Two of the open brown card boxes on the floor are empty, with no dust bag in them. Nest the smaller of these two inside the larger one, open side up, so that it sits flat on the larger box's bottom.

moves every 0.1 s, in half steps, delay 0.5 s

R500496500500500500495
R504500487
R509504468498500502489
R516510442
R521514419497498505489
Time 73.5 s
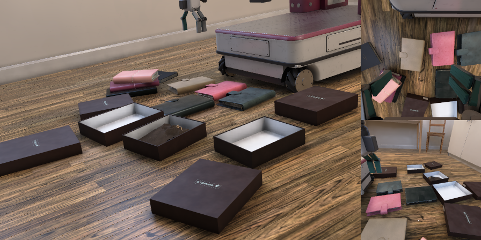C520 R508562689501600500551500414120e474419685

R524518405497498507500
R525518398495500507489
R525518398495500507500
R525518398495498509489
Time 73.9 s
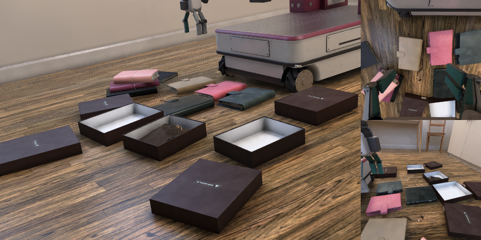C520 R510564682500600499551500414106e473422679

R525518398493498509500e521536411
R525518400493498509489e525536421
R527518398493498509500e529532420
R527516398493498509489
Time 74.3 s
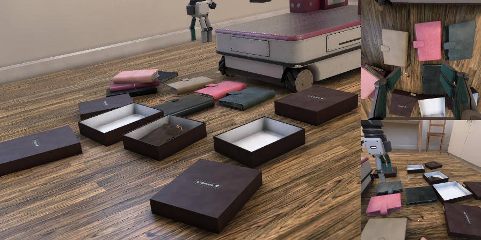C520 R515568661495600497552500414087e474431659

R525518396492498510500
R525518396492498510489
R527518396493498509500
R525516396494498511491e549524433
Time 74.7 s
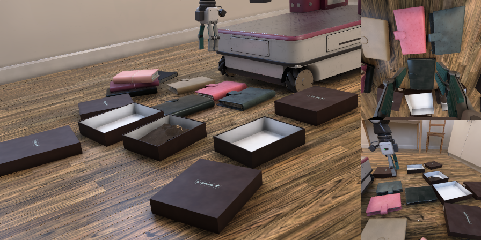C520 R522573636488599492553500415064e480438640

R525516400493500509500e552524438
R525518398492498510500e553520440
R527518398492498510500e559522441
R525516398493498509500e558520447
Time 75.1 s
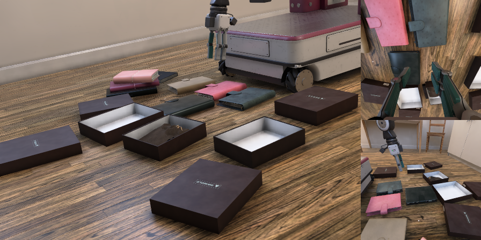C520 R527578617482598488554500416048e490443622

R525516398493498509500e559520451
R525518398493498509500e563520453
R527518398493498507500e562524459
R525520400495498507500e561528465
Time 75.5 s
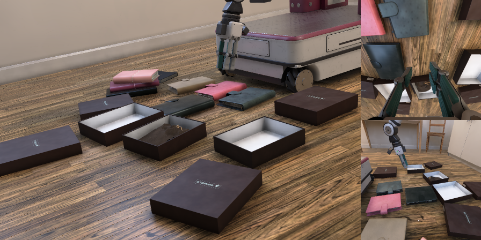C520 R533582595475595483555500416040e503448608

R526526402495500507500e564536469
R524530405495500505500e566542472
R522540413497498505500e564552481
R520550426
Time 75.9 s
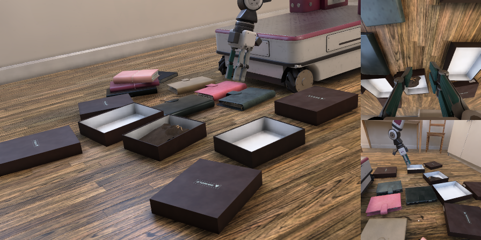C520 R539588570468592479556500417040e516453598

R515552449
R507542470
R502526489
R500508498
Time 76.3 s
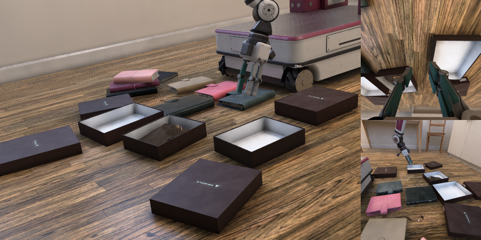C520 R544595552465591477556501417040e531462592

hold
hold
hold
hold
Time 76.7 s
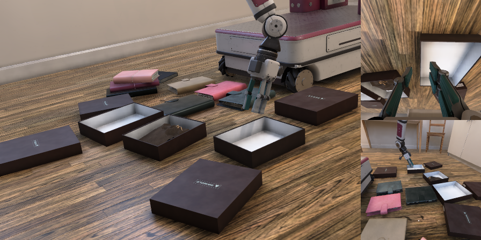C520 R546605545465591477556501417040e539472592

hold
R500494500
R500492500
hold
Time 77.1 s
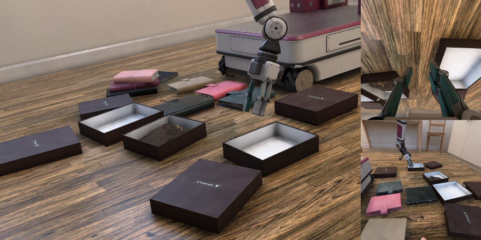C520 R546605545465591477556501417040e539473593

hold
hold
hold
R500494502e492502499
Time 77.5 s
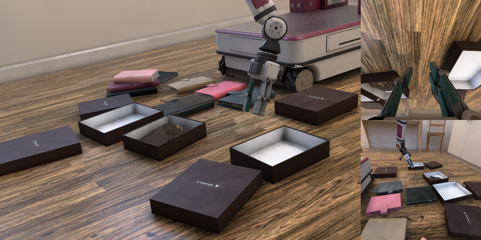C520 R546605545465591477556500417040e539472592

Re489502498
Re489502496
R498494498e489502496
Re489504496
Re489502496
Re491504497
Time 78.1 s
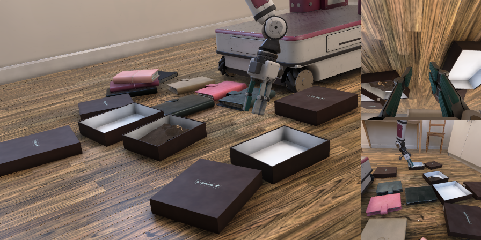C520 R546605545465591477556500417040e537472592

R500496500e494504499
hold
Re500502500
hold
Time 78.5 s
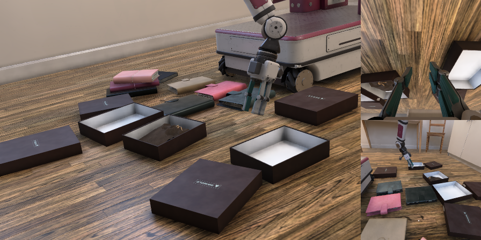C520 R546605545465591476556500417040e535473591

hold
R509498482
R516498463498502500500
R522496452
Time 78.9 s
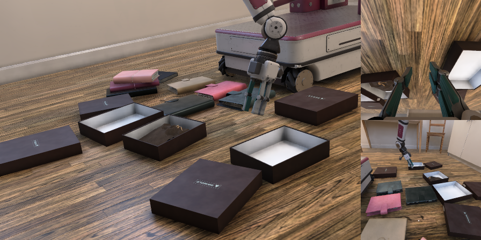C520 R546605545465591477556500417040e534473591

R525496447500502500500
R527496443500502500500
R525498443
R522510450498502500500
R521526458
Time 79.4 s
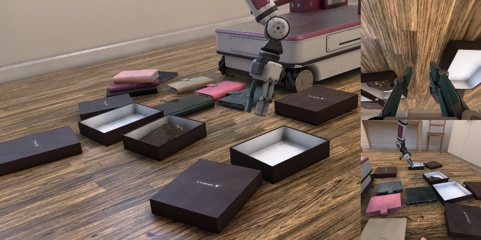C520 R548605540465591476555500417040e539475590

R512538476
R503544491498500500486
R500540500
R500532502
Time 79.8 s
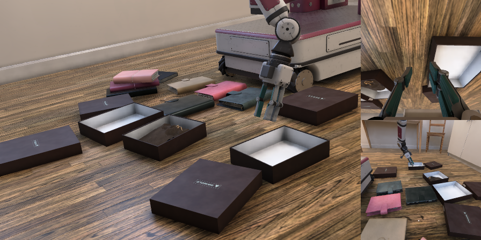C520 R554606526464591477554500416040e549482589

R498516500
R500502500
hold
R500496500500500500474
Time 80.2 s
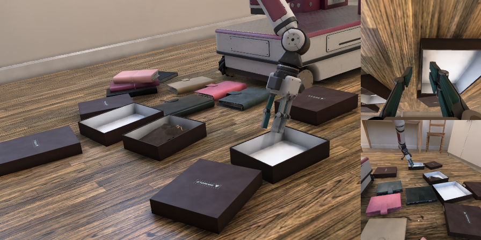C520 R555615523464591477554500416031e557495593

hold
hold
hold
hold
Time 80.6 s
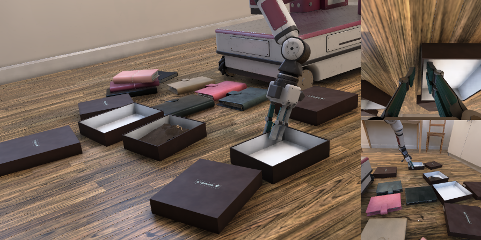C520 R555618523464590477554500416026e559498594

hold
R500492500
R502472500
R500448500
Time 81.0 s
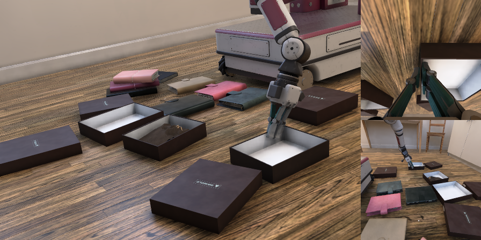C520 R555619523464590477554500416002e559498594

R498422500
R498410502
R500418500
R500440500
R500468500
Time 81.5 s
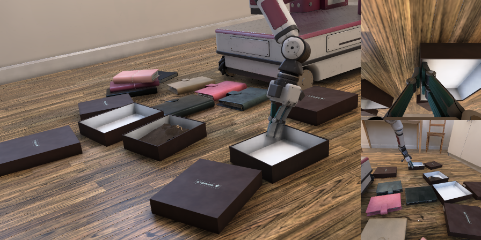C520 R555615523464590477554500416002e556492592

hold
hold
hold
hold
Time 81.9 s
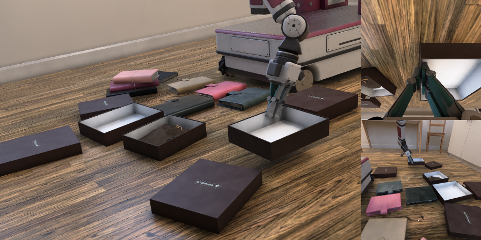C520 R555599523464590477554500416002e548476587

hold
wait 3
R484492513
R462488529e455480508
R437486547498498498500
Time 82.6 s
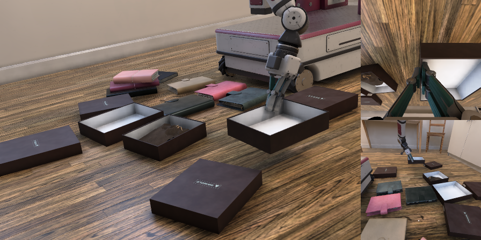C520 R555597523464591477554500416002e548475587

R423484560
R416484565500498500500
R412486568500498500500
R410486568500498500500e423472536
R410486568500498500500e424476540
R411490570500496500500e426476543
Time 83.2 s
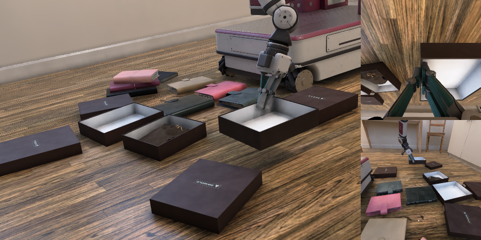C520 R545596531465591476555499416002e535468590

R413492570e433480546
R410492568498498500500e432486552
R410494568498496500500e435488556
R411496570e436488562
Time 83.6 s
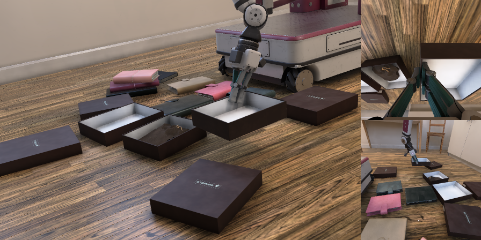C520 R527593545465591476556499417002e518461597

R413496570500496500500e438494565
R412496568e443496567
R411498570500498500500e447498568
R413502570500496500500e450500574
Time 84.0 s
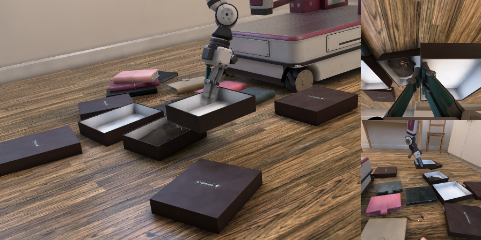C520 R507593560466591474558498419002e503457608

R412502568498496500500e455504571
R411504570e458508574
R412502568498498502500
R413508570500496500500
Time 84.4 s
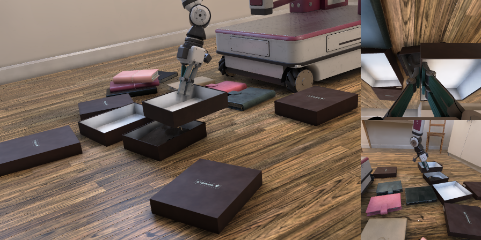C520 R488593574467591473561498420002e491455622

R412508568
R412508568498498500500
R413510570
R416510565
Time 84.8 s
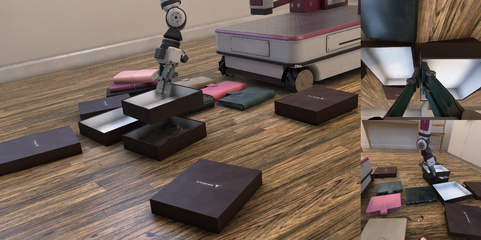C520 R466595591468590472563498422002e482456638

R423510560
R439506547
R459504533
R480500516
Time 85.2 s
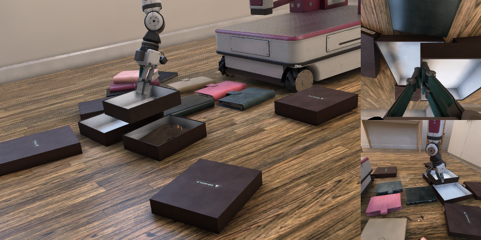C520 R449597603469590471564497423002e476459653

R494496503
hold
R500496500500498500500
hold
